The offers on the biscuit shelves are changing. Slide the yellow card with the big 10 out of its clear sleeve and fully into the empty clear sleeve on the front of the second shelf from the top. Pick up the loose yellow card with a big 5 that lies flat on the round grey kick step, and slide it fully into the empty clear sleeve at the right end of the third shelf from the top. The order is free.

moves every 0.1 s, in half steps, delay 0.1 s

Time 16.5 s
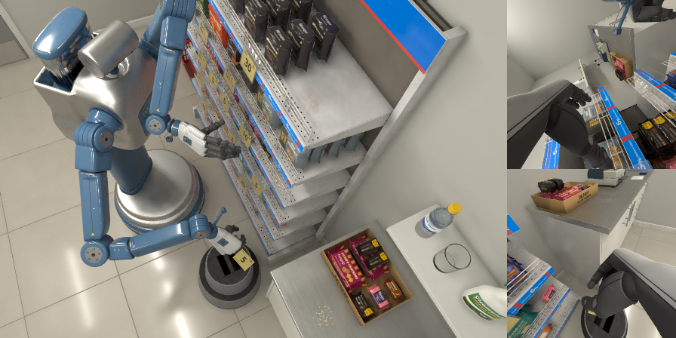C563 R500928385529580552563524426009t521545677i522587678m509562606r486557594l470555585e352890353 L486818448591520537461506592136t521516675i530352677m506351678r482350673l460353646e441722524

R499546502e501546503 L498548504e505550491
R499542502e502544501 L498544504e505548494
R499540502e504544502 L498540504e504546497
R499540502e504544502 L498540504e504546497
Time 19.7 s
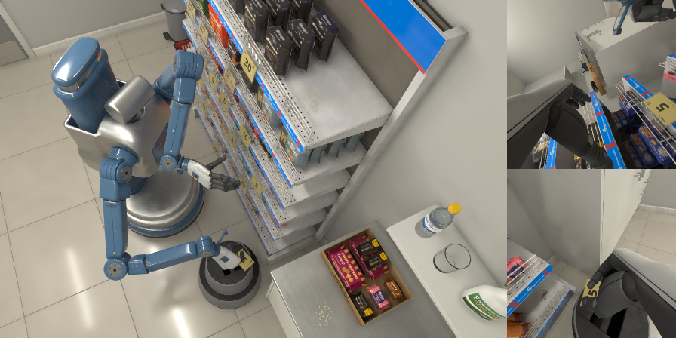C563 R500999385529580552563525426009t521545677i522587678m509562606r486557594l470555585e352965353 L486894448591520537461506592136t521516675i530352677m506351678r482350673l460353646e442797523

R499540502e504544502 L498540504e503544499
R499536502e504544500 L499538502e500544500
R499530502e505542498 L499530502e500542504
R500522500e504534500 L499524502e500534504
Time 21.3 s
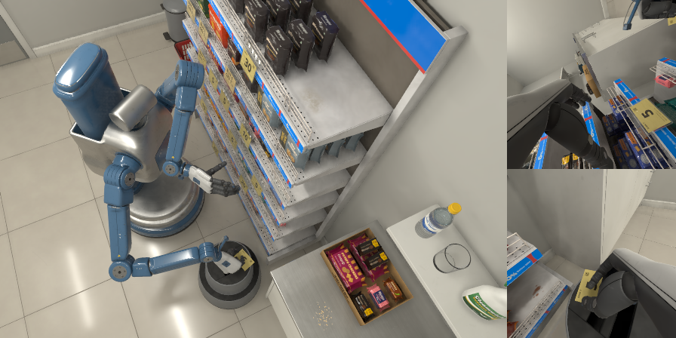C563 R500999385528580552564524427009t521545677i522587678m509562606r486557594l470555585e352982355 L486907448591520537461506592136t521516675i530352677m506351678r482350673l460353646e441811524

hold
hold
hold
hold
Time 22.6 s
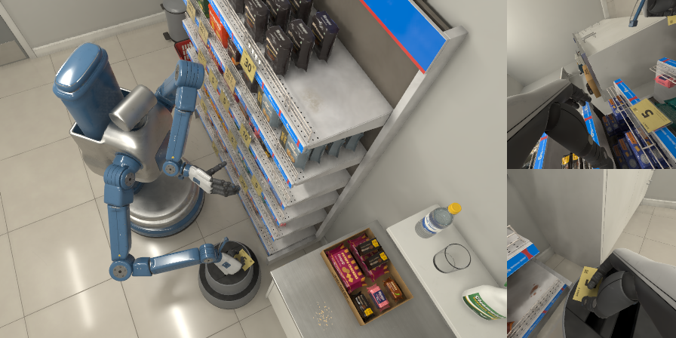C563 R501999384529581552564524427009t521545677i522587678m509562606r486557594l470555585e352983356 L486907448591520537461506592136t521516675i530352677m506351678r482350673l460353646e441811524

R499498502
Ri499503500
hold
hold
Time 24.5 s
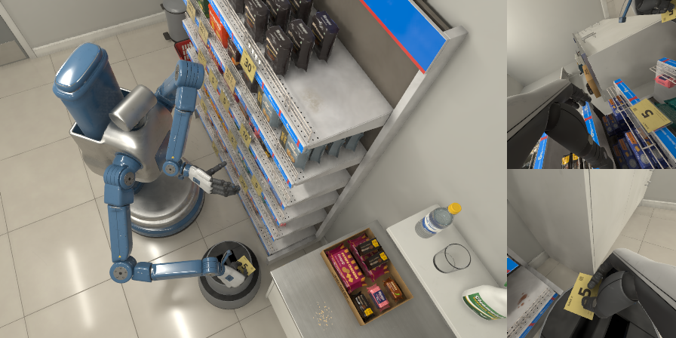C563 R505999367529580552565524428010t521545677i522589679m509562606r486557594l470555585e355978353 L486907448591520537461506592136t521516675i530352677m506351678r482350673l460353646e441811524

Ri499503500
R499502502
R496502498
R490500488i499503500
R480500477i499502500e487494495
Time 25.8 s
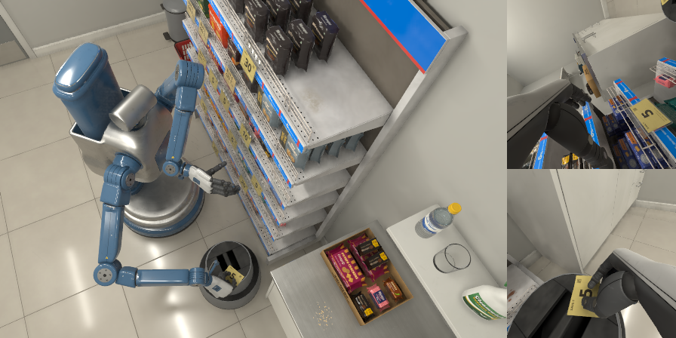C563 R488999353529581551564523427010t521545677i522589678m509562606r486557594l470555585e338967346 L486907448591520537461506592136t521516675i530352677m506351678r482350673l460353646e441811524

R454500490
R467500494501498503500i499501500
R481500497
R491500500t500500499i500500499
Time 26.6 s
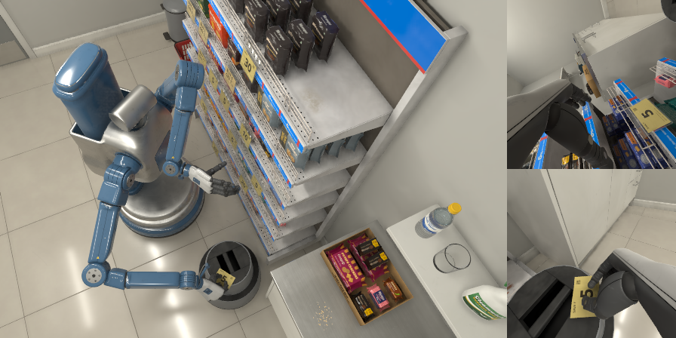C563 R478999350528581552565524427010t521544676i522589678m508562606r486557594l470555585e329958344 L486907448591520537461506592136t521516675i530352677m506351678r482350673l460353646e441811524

R497482505t502522494i503480494m501500495r500500496l501500496
R492484516t502524492i504477492r500500496l501501496e493500501
R485492526t501513495i503485494m500500495r500500496l501501496
R481498529t499502499i501495498m500500496r500500496l501501496
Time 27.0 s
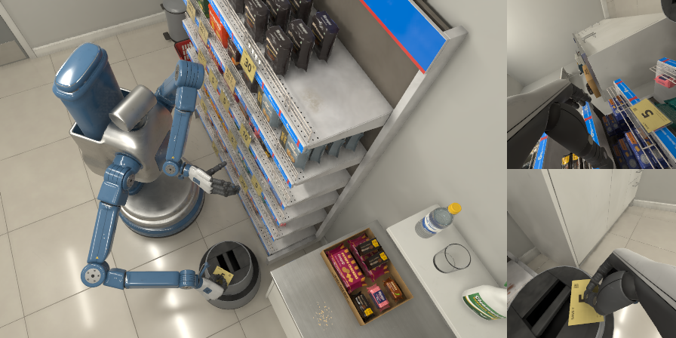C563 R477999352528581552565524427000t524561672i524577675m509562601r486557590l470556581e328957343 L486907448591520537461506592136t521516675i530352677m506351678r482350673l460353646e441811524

R484498528t499496501i500500499m500500496r500501496
R489498517t498493502i499503501m500500496r500501496l500501497
R496498507t498492503i499505502m500500496r500501496l500501497
Rt498491503i499506502m500500496r499501496l500501497
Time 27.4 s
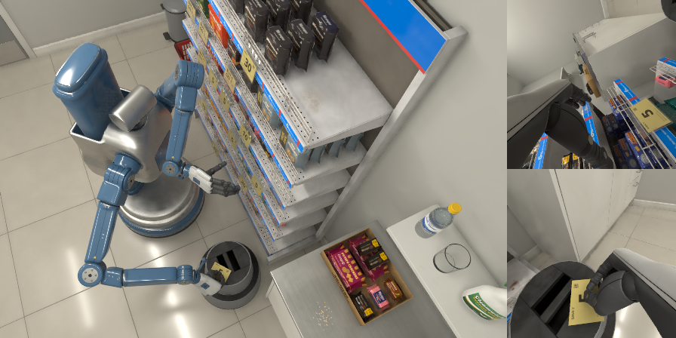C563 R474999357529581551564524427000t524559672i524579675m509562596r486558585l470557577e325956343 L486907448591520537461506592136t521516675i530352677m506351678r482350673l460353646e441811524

Rt499493502i499506501r499502498
R500496500t499494502i499505501m499500501r499501501l500500501
R502496496496504498500i499504501m499500504r500500504l500499503
R505496489494508495500t499497501m500500506r500499505l501499504
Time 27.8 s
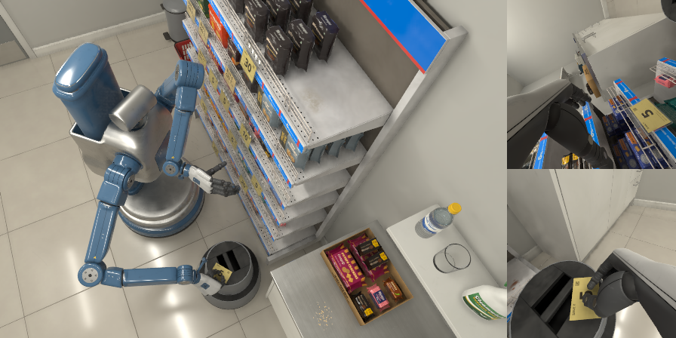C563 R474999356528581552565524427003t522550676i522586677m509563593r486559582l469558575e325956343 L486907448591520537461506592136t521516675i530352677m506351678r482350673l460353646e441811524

R509496487491512491500t500498500m500500505r500499505l501499504
R511496483489514490500m500500504l501499504
R511498483489516490500m500500503r500500503
R512498481489516490500m500500503
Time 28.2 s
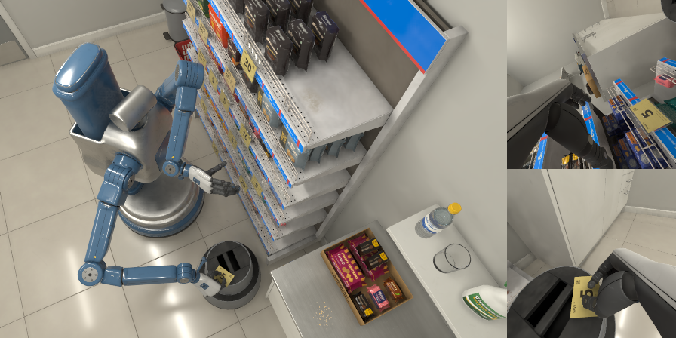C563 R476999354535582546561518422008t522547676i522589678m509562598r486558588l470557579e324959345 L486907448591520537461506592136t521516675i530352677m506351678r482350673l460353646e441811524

R516504477488514492500t500502499i500497499m500500501
R517508475490512493500t500505499i501495498m500500497r500501497l500501497
R515508479494510495500t500506499i501494498m500500496r500500496l501501497
R509506487496508496500t500509498i501491497m500500496r500500496l501501497
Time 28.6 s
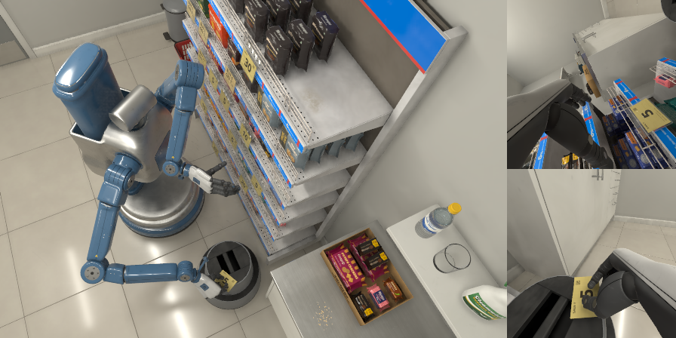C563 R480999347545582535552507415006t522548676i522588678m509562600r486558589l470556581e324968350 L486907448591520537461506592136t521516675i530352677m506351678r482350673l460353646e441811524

R505502494t500510497i501488497m500500496r500501496l501501497
Rt500507498i501491498m500500496r500501496l500501497
Rt499501500i500497499m500500496r500501496l500501497
Rt499495501i500502500m500500496r499501496l500501497
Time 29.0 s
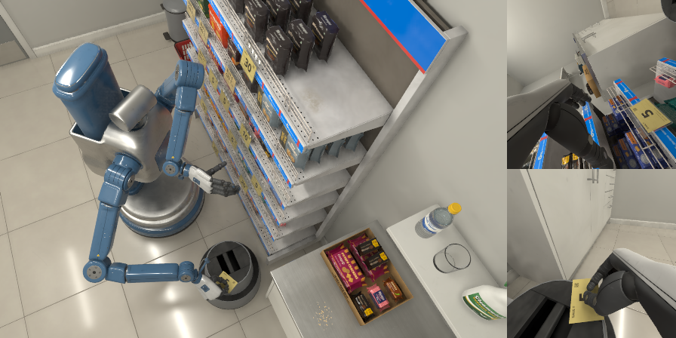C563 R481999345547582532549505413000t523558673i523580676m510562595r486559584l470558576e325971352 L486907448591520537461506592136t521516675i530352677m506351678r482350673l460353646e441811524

Rt498492502i499505501m500501497
R499500502t498490502i499506501m499501500r500501500l501500500
R499502502i499505501m499500503r500500503l501499503
R499502502t499495501i499504501m500499505r500499505l501498504
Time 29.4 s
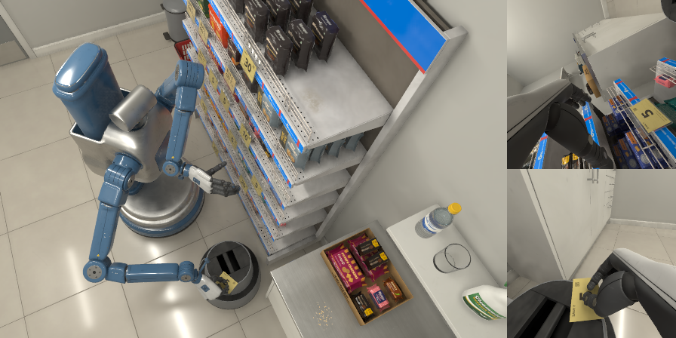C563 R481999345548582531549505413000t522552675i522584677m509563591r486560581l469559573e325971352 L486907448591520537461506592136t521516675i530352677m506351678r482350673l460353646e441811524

R499502502t500498501i500501500m500499505r500499504l501498504
R499504502t500503500i501496499m500500502l501499502
R497504501t500508498i501491497m500501498r500501498l500501498
R499496502t500510497i501489497m500501496r500501496
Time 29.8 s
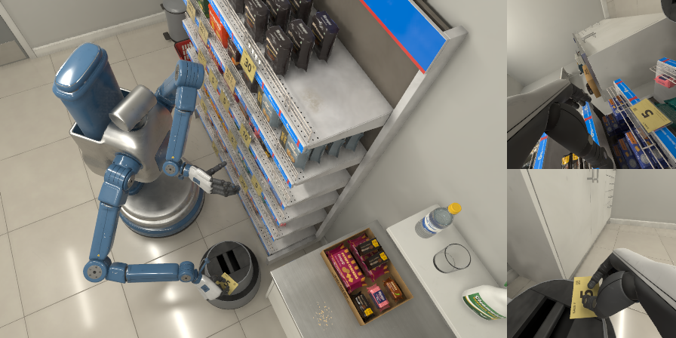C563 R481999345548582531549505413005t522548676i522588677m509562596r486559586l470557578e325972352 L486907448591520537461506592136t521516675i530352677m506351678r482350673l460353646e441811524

Rm500500496l500501497
Rm500501497r499501497l500501497
Rm500501497r499501497
Rl500501498
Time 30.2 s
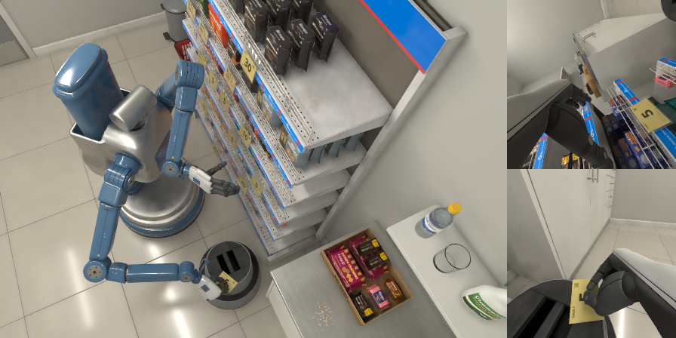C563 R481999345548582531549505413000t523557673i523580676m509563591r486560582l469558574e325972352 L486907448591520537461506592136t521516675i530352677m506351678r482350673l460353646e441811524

Rt499500500r500501498
Rt499495502i500502501
R498498499t498493502i499504501
Ri499505501m500500501r500500501l500500501
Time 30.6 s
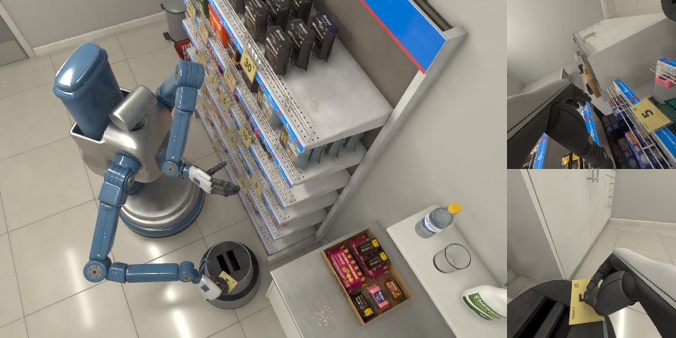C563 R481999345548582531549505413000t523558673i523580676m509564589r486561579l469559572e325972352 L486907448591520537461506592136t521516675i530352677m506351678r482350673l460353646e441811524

R498498499t499492502i499506501m500498504r500498505l501499502
Rt499489502i499508501m499498510r500498505l501497508
Rt499489502i499508501m499499509r500497511
Rt499490501i499507501m500500506r500499506
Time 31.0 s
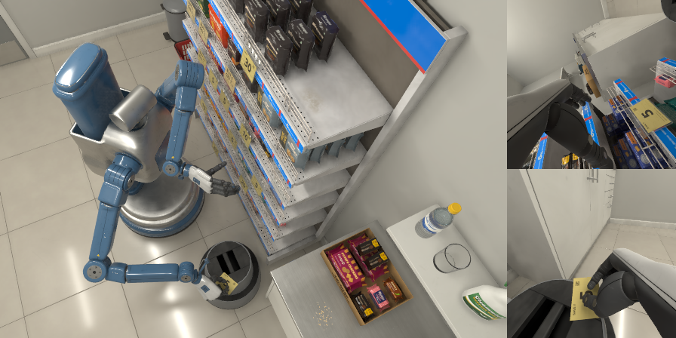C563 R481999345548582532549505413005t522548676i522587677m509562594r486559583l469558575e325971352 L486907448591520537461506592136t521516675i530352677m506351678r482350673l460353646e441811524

Rt499493501i499505501m500500503l501500502
R500498500t499494500i499505501m500500503r500500503l501500502
R500496500t500495500i499505501m500500503l501500502
R499494502i499505501m500500503r500500503l500500503
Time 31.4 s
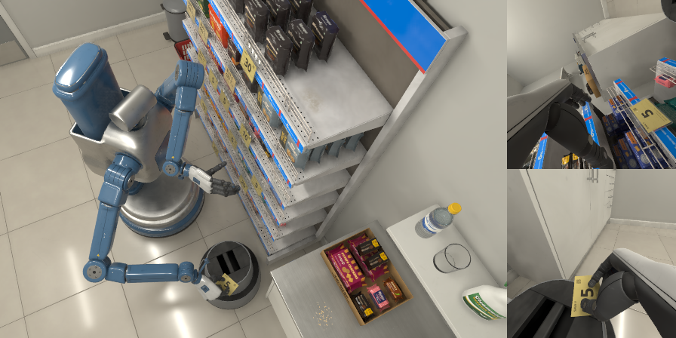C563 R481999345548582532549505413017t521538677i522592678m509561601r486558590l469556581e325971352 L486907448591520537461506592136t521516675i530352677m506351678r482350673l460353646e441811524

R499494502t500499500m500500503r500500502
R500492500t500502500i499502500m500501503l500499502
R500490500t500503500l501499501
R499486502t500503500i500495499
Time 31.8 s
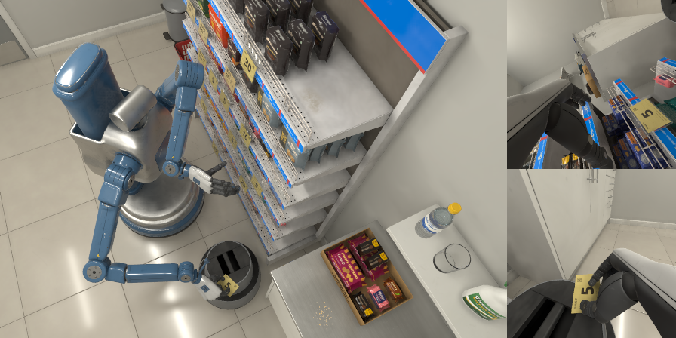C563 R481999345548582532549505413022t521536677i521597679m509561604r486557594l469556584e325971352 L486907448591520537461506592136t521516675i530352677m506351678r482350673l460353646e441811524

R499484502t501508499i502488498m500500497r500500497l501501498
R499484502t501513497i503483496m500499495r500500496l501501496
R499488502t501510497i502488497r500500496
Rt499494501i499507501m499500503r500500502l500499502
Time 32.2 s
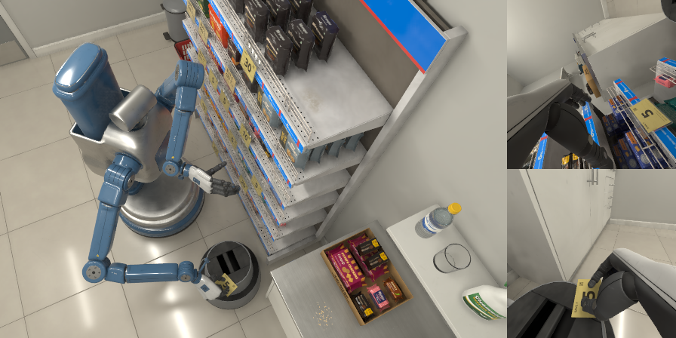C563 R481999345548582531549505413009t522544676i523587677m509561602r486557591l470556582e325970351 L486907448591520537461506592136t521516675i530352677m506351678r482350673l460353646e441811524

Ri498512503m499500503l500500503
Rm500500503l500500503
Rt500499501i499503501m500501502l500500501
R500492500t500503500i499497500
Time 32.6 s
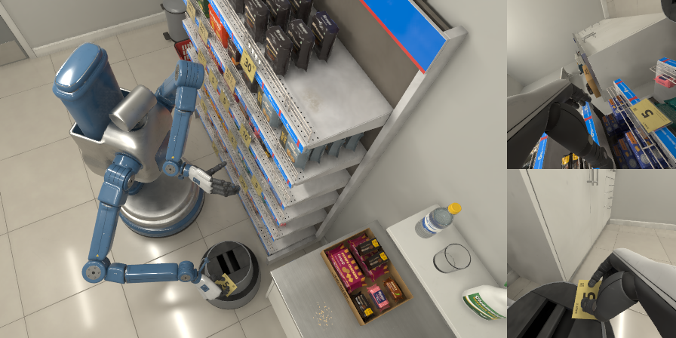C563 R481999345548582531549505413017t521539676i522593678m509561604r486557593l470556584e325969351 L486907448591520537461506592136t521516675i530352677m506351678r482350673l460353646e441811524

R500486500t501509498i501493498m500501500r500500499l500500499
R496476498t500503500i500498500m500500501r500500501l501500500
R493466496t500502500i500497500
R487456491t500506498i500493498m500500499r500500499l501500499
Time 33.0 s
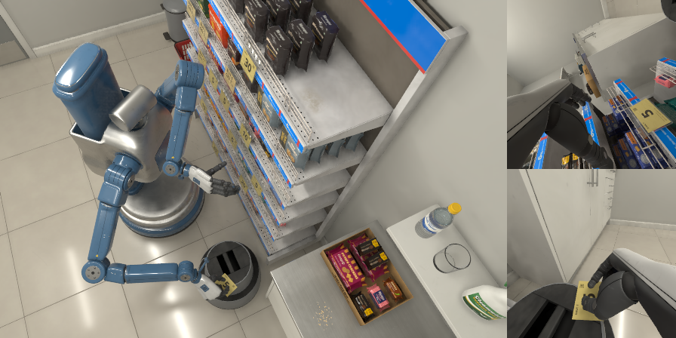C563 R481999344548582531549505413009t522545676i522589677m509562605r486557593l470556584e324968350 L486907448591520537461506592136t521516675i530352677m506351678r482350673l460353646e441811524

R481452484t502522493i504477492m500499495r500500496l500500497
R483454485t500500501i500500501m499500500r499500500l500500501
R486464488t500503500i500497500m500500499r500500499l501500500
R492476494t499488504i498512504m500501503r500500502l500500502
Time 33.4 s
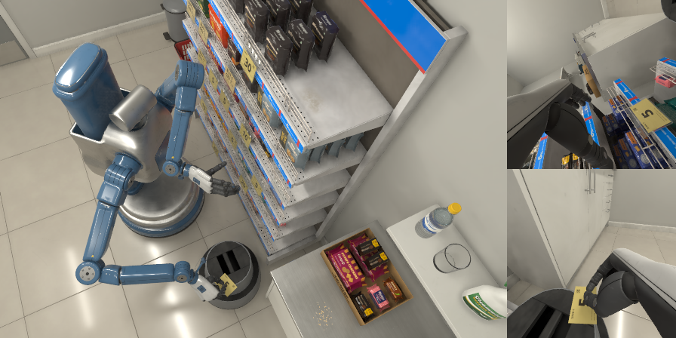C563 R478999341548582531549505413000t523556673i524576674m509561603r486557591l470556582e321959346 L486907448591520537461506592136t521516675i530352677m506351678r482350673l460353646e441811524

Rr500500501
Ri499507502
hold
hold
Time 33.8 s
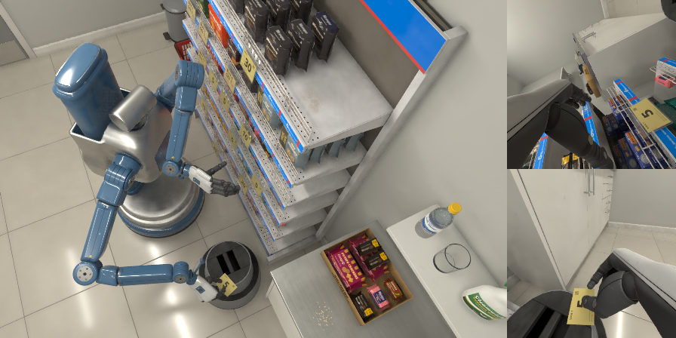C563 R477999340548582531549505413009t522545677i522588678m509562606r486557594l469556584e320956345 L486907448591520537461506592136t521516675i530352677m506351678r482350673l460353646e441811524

Rt500498500i499504501m500499501
Rt499484503i500519504m499501519
Rt499464503i505541503m498516547
Rt500451500i508541501m496555566
Rt501460497i506534497m500583550
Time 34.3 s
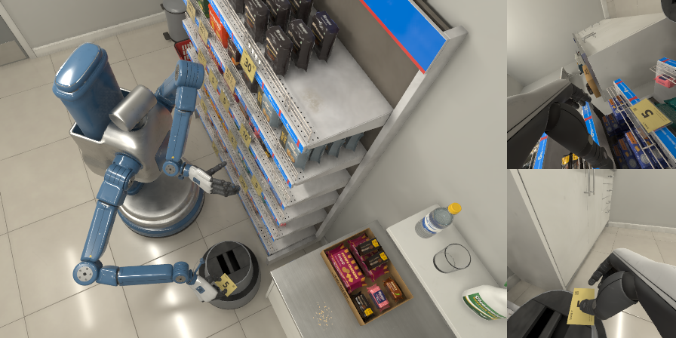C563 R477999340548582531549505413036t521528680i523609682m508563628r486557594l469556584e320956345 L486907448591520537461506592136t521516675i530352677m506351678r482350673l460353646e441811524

Rt501473495i507523495m502568522
Rt500488497m503536502
hold
Rt500501500i501500500m501501499
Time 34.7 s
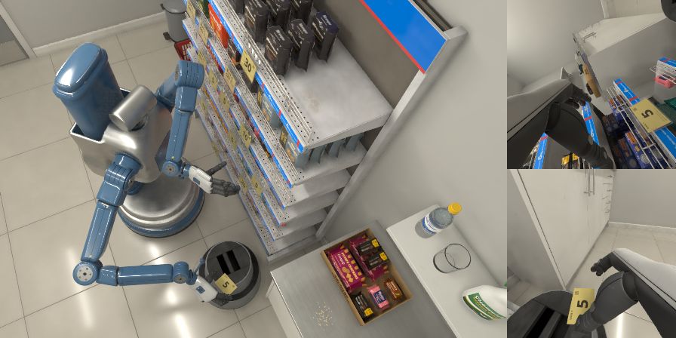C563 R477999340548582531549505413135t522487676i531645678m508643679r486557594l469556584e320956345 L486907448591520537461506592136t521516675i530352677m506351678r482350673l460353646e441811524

R496498498503502499500t500505501i501495501m500495500
R496500491509504500500t500508501i500492501m500491500
R493504483516506504500t500510501i500490500m500490500
R491504478522508505500t500511500i500490500m500489500
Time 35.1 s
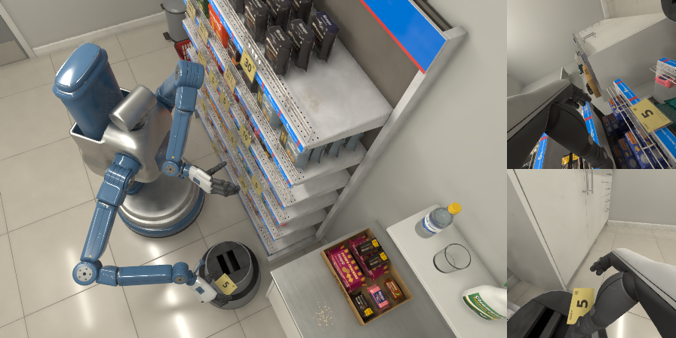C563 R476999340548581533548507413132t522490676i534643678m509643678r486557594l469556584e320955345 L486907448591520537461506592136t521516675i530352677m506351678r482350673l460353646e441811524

R490506475525508504500t500511500i500490500m500490500
R488506474525510504500t500510500i500490500m500489500
R488506474525510504500t500510500i500490500m500489500
R490506475525510504500t500511500i500490500m500489500
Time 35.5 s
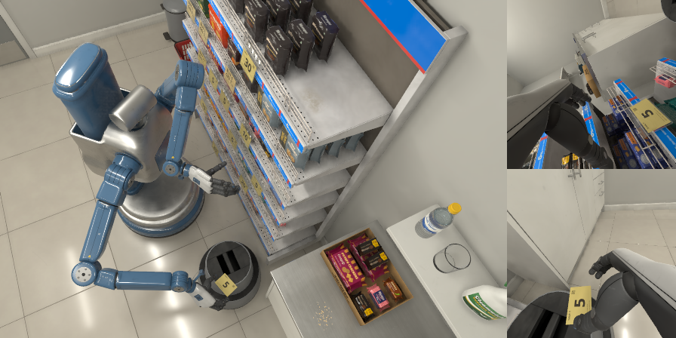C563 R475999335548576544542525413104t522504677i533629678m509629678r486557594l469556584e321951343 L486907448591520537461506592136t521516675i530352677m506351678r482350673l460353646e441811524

R490506475525510504500t500511500i500489500m500489500e509506500
R489506477524510505500t500510500i500489500m500489500e508510502
R488506476524510505500t500510500i500489500m500489500e508512502
R489508477524510505500t500509500i500489500m500489500
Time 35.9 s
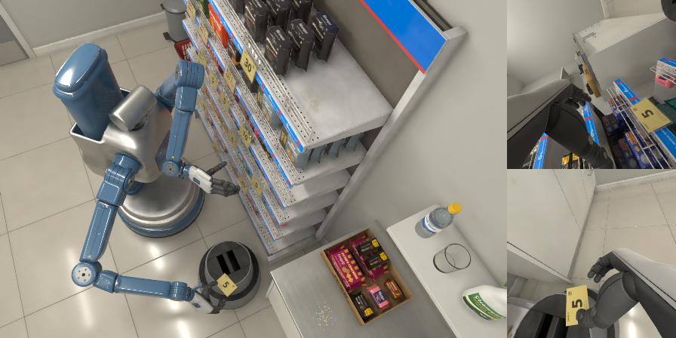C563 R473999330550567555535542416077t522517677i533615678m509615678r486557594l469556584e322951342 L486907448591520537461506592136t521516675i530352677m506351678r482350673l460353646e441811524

R489508477523510503500t500509500i500489500m500489500
R489508477523510503500t500509500i500489500m500490500
R488508474525508504500t500510500i500489500m500490500
R489508477524508505500t500510500i500489500m500489500
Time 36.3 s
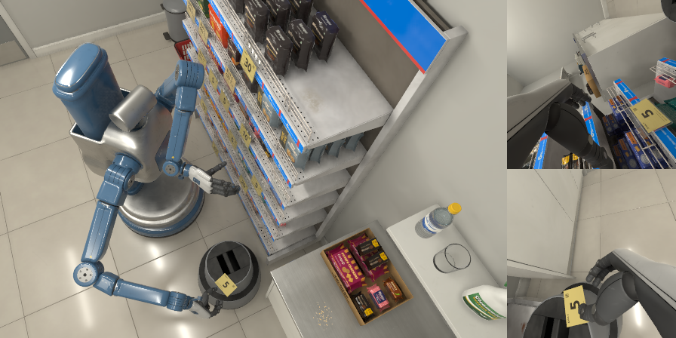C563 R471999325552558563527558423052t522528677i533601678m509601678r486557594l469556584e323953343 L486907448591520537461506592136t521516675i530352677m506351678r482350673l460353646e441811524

R491508482524510505500t500510500i500494500m500490500
R493510487523512507500t500511500i500494500m500495500
R496512494522514509500t500500499i500497500m500499500
R500514500521514508500t500509497i500491498m500494498r500500498l501500498
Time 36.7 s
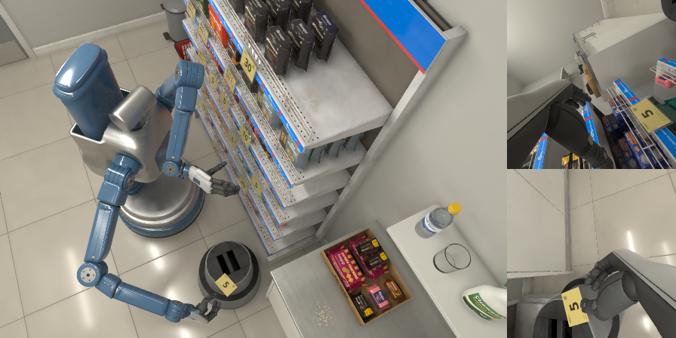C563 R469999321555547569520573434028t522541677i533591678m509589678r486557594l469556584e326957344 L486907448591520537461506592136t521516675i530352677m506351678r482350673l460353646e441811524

R503516504520514510500t499501500i500499500m500499500r500500501l501500500
R503516504520514510500r500500501
R503512504521514511500t500497502i500502501m500501501r500500501
R500514504521512511500t501510497i499495498m500495498r500500498l500500498
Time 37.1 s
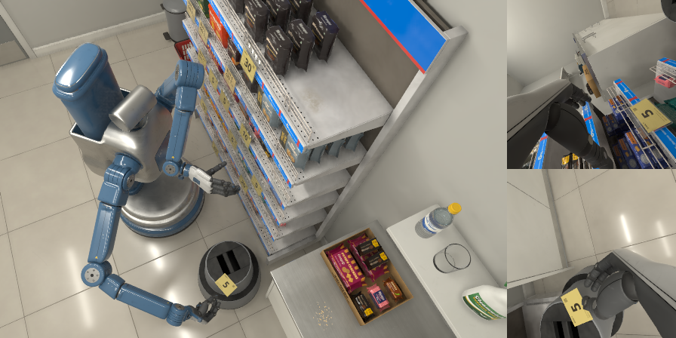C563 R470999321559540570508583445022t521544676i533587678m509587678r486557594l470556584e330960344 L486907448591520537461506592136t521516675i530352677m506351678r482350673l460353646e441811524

R502514505520512510500t500502500i500500499m501500500r500501500l500500501
R502514505521514508500i501502500m500502500r500500501l500500501
R502514505522514509500m500503501r500500501
R500516504521514511500i500501501
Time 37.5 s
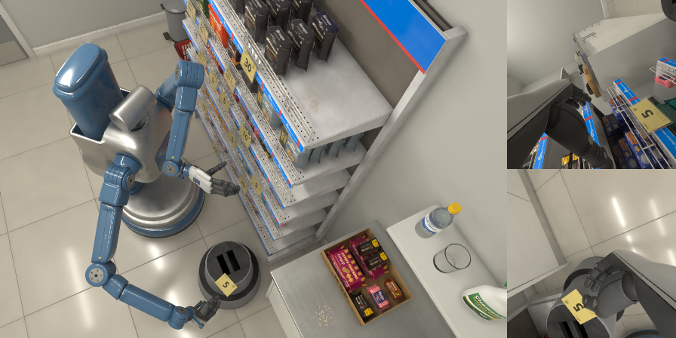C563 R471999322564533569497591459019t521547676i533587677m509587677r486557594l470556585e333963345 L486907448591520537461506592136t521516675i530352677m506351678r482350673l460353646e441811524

R502514505520514510500
R502512505520512510500
R502512505518510509500
R500510504514508507500
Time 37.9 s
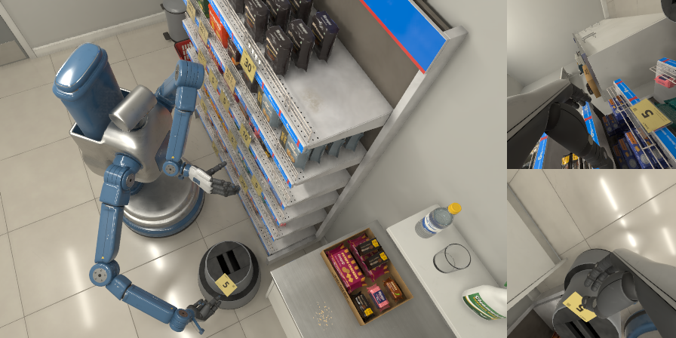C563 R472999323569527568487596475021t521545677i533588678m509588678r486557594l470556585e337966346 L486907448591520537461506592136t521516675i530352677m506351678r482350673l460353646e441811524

R500504504509506505500
hold
hold
R500496500501500498500
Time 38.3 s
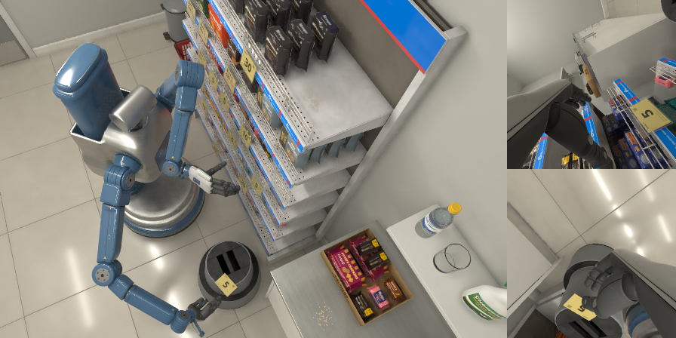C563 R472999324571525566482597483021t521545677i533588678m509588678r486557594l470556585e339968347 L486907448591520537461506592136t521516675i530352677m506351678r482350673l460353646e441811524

R503500504504500493500
R507502508507500490500
R512508515513500487500
R516506517518500482500
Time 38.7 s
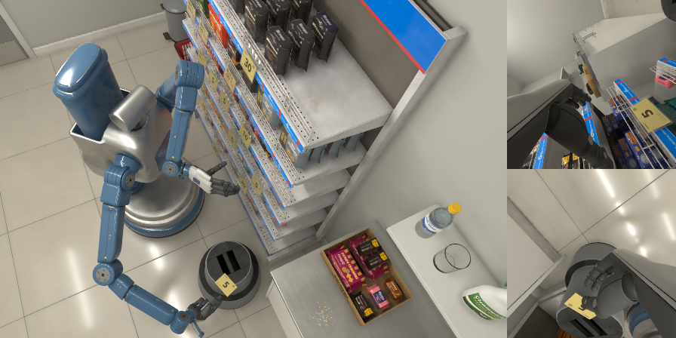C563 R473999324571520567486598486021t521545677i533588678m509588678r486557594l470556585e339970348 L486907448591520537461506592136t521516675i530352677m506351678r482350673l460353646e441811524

R518508518517500480500
R516506517515502483500
R513504518509502491500
R512498515502500496500
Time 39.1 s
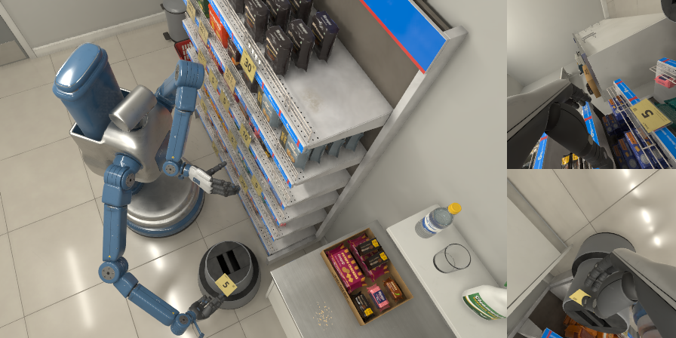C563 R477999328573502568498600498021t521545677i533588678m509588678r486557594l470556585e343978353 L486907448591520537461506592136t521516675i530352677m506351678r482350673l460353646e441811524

R512496513
R512498513500500500500
R510498512
R507496508
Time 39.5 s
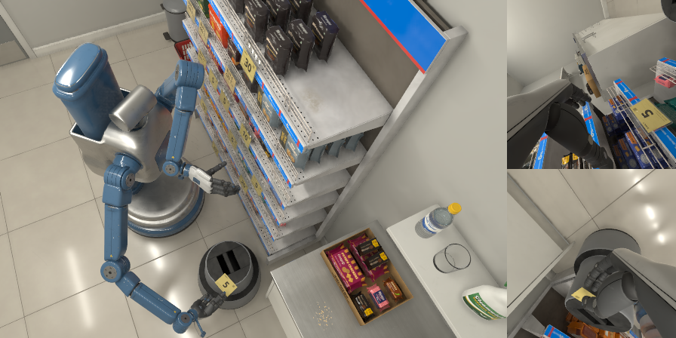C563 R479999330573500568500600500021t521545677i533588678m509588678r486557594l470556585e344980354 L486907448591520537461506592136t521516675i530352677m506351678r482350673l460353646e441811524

hold
hold
hold
Rt500504500i500496500m500497500
Rt500505500i500494500m500496500
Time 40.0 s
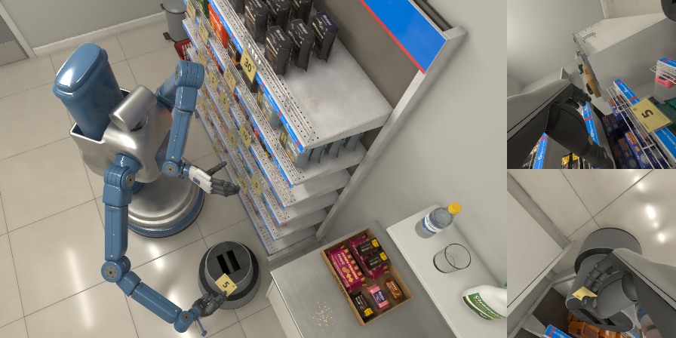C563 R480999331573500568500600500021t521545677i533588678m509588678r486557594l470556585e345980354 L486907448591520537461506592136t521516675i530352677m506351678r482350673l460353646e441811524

Rt500505500i500494500m500496500
Rt500505500i500494500m500496500
Rt500505500i500494500m500496500
Rt500505500i500494500m500495500
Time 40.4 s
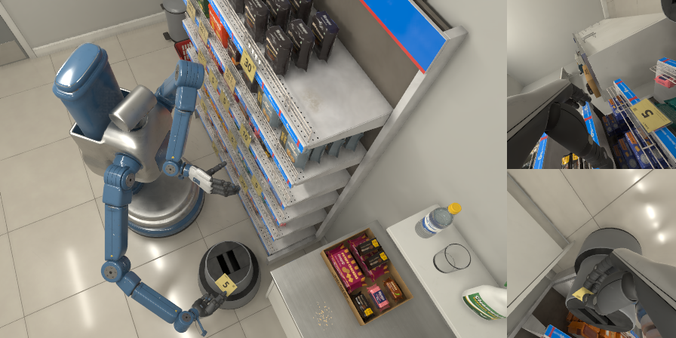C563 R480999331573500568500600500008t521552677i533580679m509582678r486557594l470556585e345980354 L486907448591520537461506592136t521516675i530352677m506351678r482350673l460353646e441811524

Rt500505500i500494499m500495500
Rt500505500m500495500
Rt500504500m500495500
Rt500504498m500499499
